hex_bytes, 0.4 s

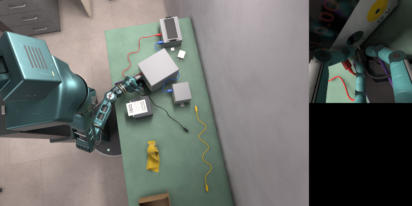R -97 1223 385, 47 76 45, -57 65 -51, 23, tips 0 -20 152, 18 10 152, -16 9 152. Base. Camera 1253, 0 98 19, 100 0 0

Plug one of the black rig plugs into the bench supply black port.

800800800800800800E718008568077D57E480B89B7AB7DA800800800
